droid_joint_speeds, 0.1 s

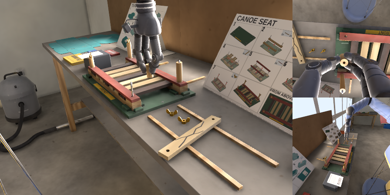R joints 125 44 -121 121 -74 18 72, 654 -252 966, 0 0 -100, -1 100 0, 7, tips 0 -12 176, 15 17 178, -15 17 178. Torso joints 592. Base. Camera 256 -957 1244, 42 80 -43, 86 -50 -8

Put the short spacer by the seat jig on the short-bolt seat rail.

[0.03, 0.02, 0.07, 0.16, -0.03, 0.02, 0.14, 1.00, 0.000, 0.000, 0.000, 0.000, 0.000, 0.000, 0.000, 0.000, 0.000, 0.000, 0.000, 0.000, 0.00]
